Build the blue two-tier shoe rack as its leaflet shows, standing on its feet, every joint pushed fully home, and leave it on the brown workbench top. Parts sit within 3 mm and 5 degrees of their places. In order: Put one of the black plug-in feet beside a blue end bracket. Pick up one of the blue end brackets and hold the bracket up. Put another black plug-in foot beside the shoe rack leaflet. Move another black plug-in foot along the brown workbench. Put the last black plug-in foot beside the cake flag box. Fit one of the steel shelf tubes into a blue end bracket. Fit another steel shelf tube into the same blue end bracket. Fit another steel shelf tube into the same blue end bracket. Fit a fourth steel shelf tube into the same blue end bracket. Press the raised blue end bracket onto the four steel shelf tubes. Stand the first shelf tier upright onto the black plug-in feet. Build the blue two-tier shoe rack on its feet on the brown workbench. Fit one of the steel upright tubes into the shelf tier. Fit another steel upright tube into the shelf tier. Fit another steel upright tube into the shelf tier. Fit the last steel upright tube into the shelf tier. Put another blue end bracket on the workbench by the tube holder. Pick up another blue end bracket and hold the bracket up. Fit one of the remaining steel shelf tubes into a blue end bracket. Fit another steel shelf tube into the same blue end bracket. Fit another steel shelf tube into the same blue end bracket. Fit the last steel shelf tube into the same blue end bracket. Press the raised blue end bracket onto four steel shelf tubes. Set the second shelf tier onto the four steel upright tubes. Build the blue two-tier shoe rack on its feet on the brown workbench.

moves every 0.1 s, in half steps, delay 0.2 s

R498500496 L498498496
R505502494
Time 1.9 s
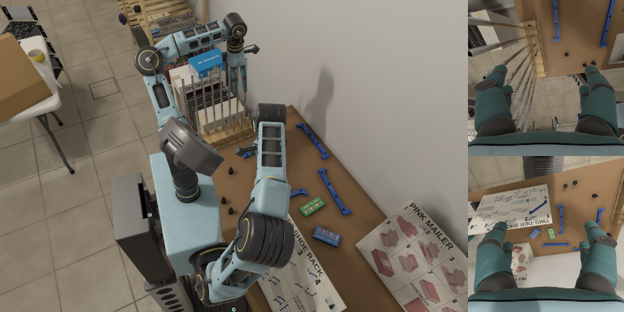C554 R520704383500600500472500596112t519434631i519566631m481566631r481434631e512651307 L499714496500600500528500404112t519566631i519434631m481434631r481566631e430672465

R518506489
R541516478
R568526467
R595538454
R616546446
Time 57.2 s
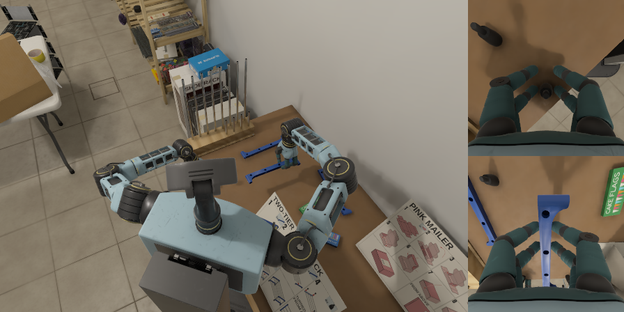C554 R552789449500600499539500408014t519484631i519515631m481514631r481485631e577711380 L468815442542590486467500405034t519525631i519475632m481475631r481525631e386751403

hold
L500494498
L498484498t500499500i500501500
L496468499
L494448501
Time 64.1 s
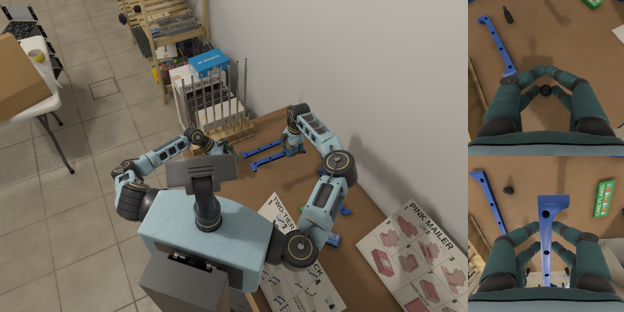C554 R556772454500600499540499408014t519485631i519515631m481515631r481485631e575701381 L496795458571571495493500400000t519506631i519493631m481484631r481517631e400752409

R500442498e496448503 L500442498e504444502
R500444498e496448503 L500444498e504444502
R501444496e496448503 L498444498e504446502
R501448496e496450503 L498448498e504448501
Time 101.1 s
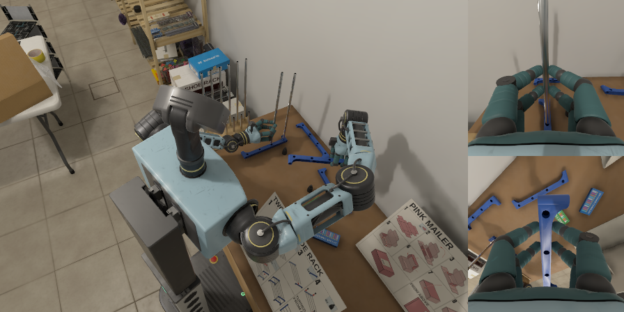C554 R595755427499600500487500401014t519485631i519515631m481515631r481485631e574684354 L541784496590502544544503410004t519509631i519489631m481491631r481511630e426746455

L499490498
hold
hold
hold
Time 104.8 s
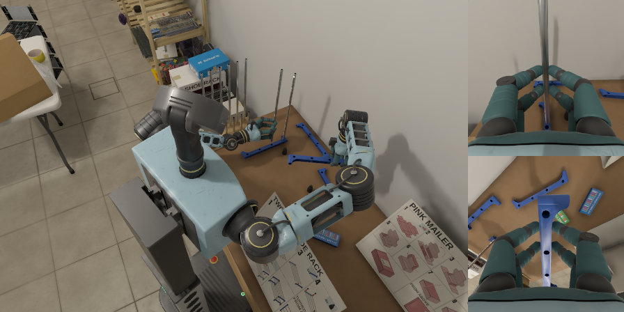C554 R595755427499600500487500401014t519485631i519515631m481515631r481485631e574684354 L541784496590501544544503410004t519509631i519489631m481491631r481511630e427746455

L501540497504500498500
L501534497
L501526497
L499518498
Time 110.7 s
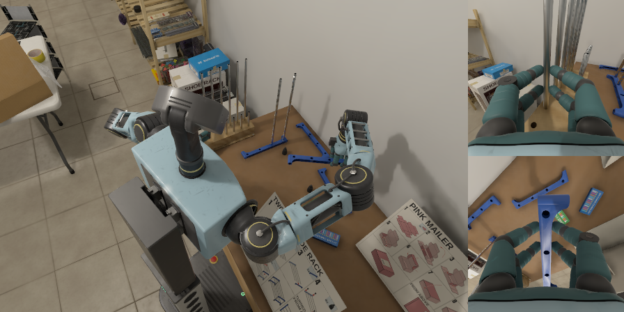C554 R595755427499600500487500401014t519485631i519515631m481515631r481485631e574684355 L464793505556500583583500444005t518512631i519490631m481490631r481512631e392729451

hold
L500488496i500520490m500520490
L500476496
L501454497
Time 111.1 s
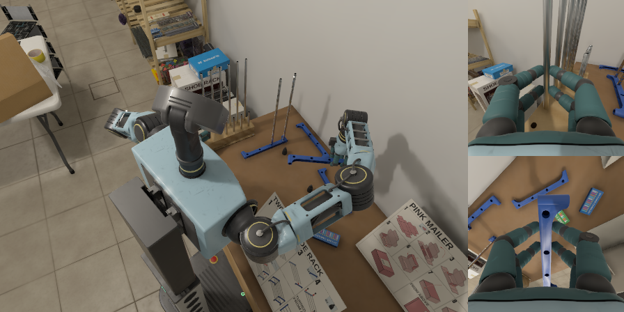C554 R595755427499600500487499401014t519485631i519515631m481515631r481485631e574684355 L464792505556500583583500444004t518511631i519491631m481491631r481511630e392728451

L500436496
L506420489500502500500
L515412478500504500500
L534422462499510498500
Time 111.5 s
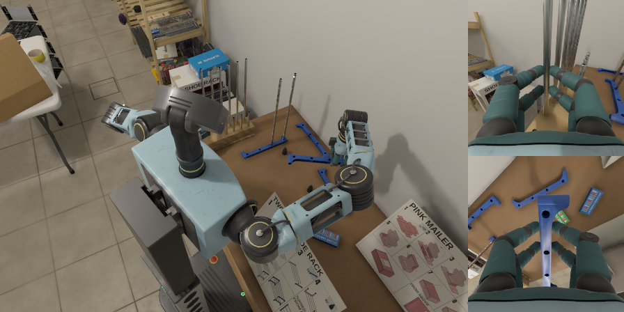C554 R595755427499600500487499401014t519485631i519515631m481515631r481485631e574684355 L464784505556500583583500444004t518511631i519491631m481490631r481511630e390721455

Ri500491496m499493498 L554436448497518497500
L578458438497526497500
L598476434498534496500
L614490436498540496500
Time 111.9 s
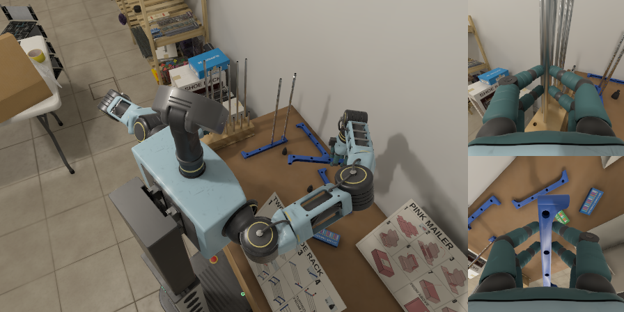C554 R595755427499600500487499401014t519485631i519515631m481515631r481485631e574684355 L472773498562502578578498438004t518511631i519491631m481490631r481511630e390713459

L626498444501544497500
L633504456502544499500
L638510467502542499500e544572492
L641518478503538501500
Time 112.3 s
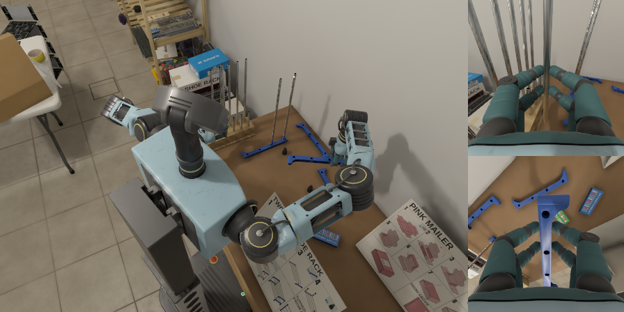C554 R594755427499600500487499401014t519485631i519515630m481515631r481485631e574684355 L492772489578501563563497422004t518511631i519491631m481490631r481511630e392721457

L639524490503532501500
L628530499503524503500
L612532506503518503500
L584530507
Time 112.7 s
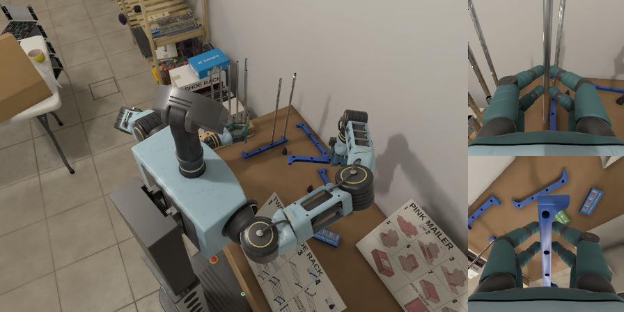C554 R595755427499600500487500401014t519485631i519515630m481515631r481485631e574684355 L514776487588499548548498412004t518511631i519491631m481490631r481511630e402734456

L558526508
L533516505501502502500
hold
hold
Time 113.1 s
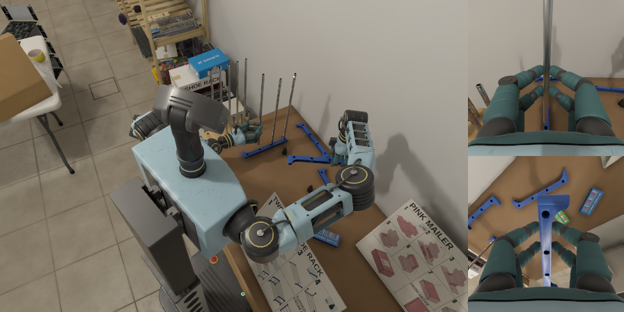C554 R595755427499600500487500401014t519485631i519515630m481515631r481485631e574684355 L526780488590499544544500410004t518511631i519491631m481490631r481511630e411740455

hold
hold
L501506497498500501500
L501516497
L501528497496500502500
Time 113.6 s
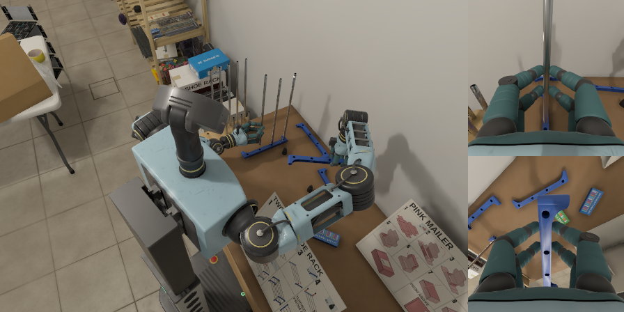C554 R595755427499600500487500401014t519485631i519515630m481515631r481485631e574684355 L526781488590500544544500410004t518511631i519491631m481490631r481511630e412741455

L501536497
L501542497496500502500
L500544496
L498538496
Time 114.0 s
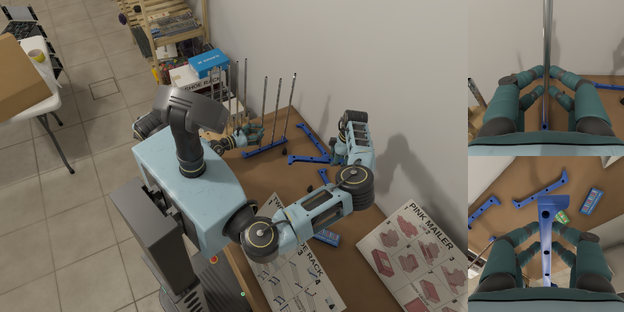C554 R595755427499600500487500401014t519485631i519515630m481515631r481485631e574684355 L527786488590501544544499410004t518511631i519491631m481490631r481511630e415743454

L498530496499500503500
L499518498
L499516498
L499516498
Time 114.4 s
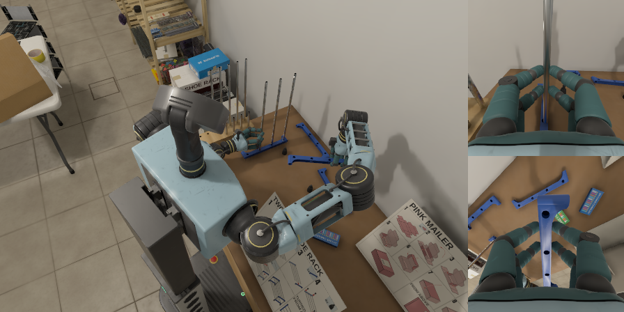C554 R594755426499600500487500401014t519485631i519515630m481515631r481485631e574684355 L527791488590501544544498410004t519511631i519491631m481491631r481511630e417744453

hold
L497516499
hold
hold
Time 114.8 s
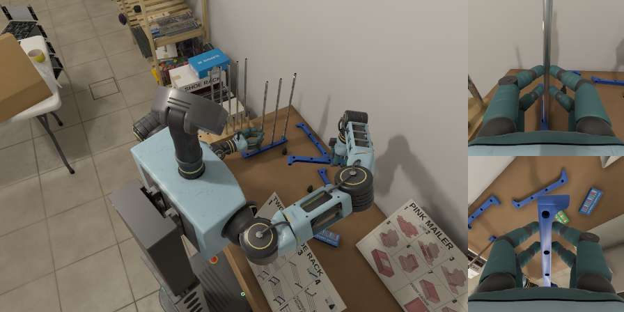C554 R594755426499600500487500401014t519485631i519515630m481515631r481485631e574684355 L527791488590501544544498410004t519511631i519491631m481491631r481511630e418744453

L497512497
L497510497
L497502497
L497494497
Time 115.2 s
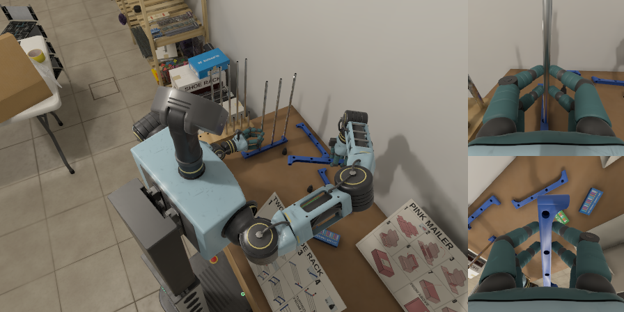C554 R594755426499600500487500401014t519485631i519515630m481515631r481485631e574684355 L527791488590502544544498410004t519511631i519491631m481491631r481511630e417744453

L497480497
L495468498
L497456497
L496454495
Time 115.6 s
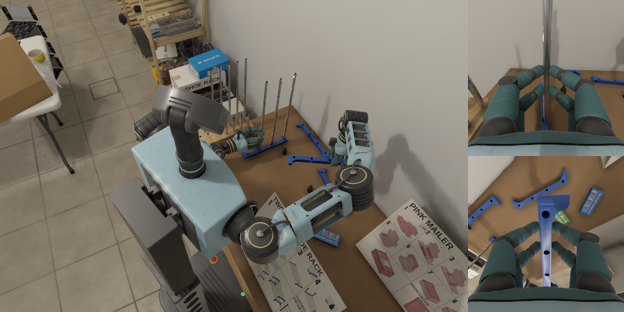C554 R595755427499600499487499401014t519485631i519515630m481515631r481485631e574684355 L527789488590503544544498410004t519511631i519491631m481491631r481511630e415743454

Rt500505498i499492497m499492497 L496460495
L498470496
L499482498
hold
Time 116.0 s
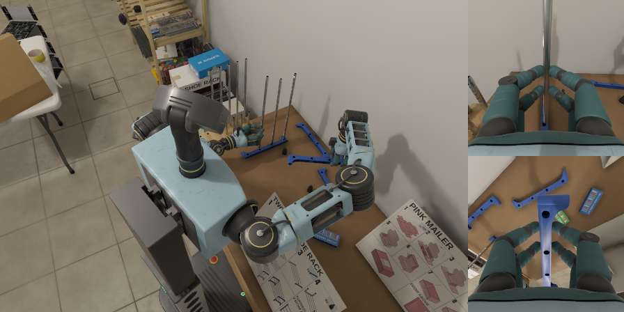C554 R595755427499600500487500401014t519485630i519515630m481515631r481485631e574684355 L526783488590503544544498410004t519511631i519491631m481491631r481511630e412741454

hold
L498496496
hold
hold
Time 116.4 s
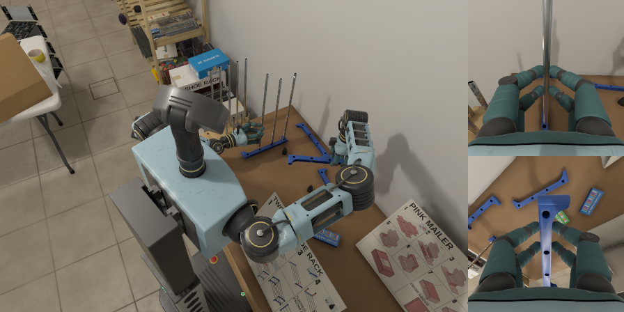C554 R595755427499600500487500401014t519485630i519515630m481515631r481485631e574684355 L526781488590503544544498410004t519511631i519491631m481491631r481511630e411741454

L499506498501500497500
L502514499
L502524499503500497500
L502532499504500498500
L502538499506500498500
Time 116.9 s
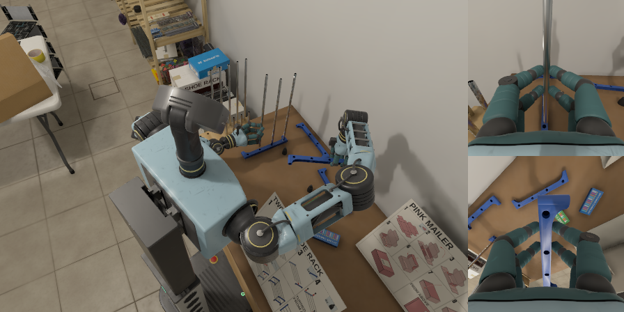C554 R595755427499600500487500401014t519485630i519515630m481515631r481485631e574684355 L526783488590502544544498410004t519511631i519491631m481491631r481511630e413742454

L502538499
L499534498
L499526498
L499516498
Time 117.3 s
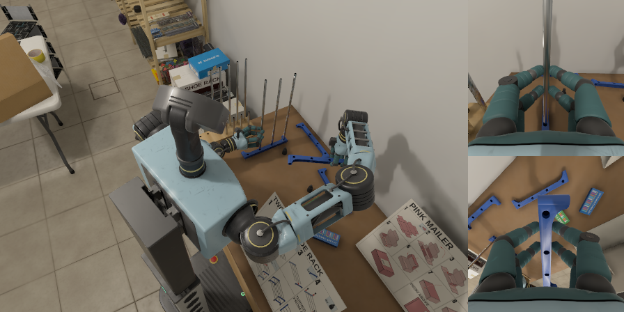C554 R595755427499600500487500401014t519485630i519515630m481515631r481485631e574684355 L527789488590499544544500410004t519511631i519491631m481491631r481511630e417744453

L499510498
hold
hold
hold
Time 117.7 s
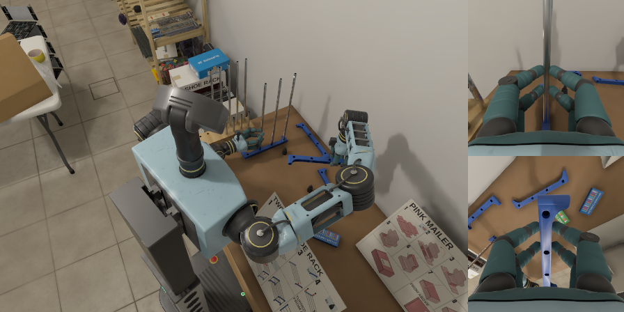C554 R595755427499600500487500401014t519485630i519515630m481515631r481485631e574684355 L527791488590499544544500410004t519511631i519491631m481491631r481511630e418745453

hold
Lt500490496i500516493m500516493r500487494
Lt500497499i500505498m500505498r500496498
Lt500501500i500499500m500499500r500501500
Lt500503500i500497500m500497500r500503500
Lt500505500i500495500m500495500r500505500
Lt500509500i500489499m500489499r500510500
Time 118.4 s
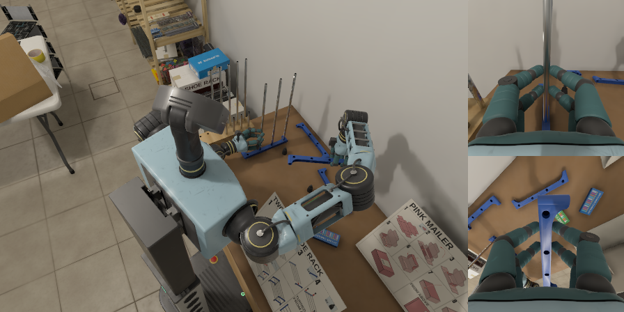C554 R595755427499600500487500401014t519485630i519515630m481515631r481485631e574684355 L527792488590499544544500410008t519513631i519488632m481488632r481513631e418745453

Lt500506500i500492499m500492499r500506500
hold
L498498496i500499500m500499500
L491498493
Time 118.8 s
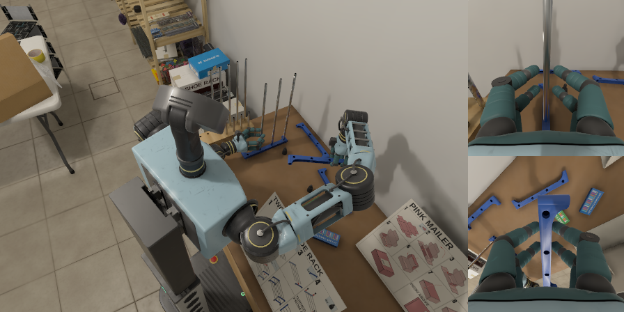C554 R595755427499600500487500401014t519485630i519515630m481515631r481485631e574684355 L527792488590500544544500410024t519520631i519480631m481480631r481520631e418745453

L480498489
L462500482
L440498476502498499500
L412500477502496499500
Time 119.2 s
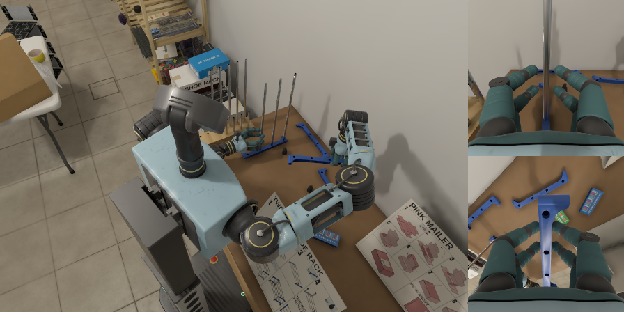C554 R595755427499600500487500401014t519485630i519515630m481515631r481485631e574684355 L524792487590500544544500410024t519520631i519480631m481480631r481520631e416744453

L387500481501492497500
L367500494501482497500
L352500509501472497500
L344500528502458499500
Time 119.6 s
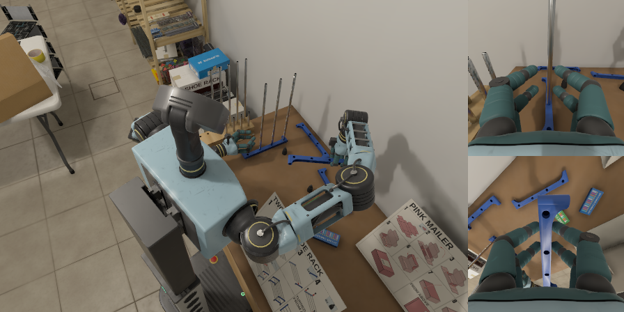C554 R595755427499600500487500401014t519485630i519515630m481515631r481485631e574684355 L511792484589499547547500411024t519520631i519480631m481480631r481520631e405739452

L344500541502446499500
L356500555500442500500e461476486
L375500565500444500500e475484491
L410500574500454500500
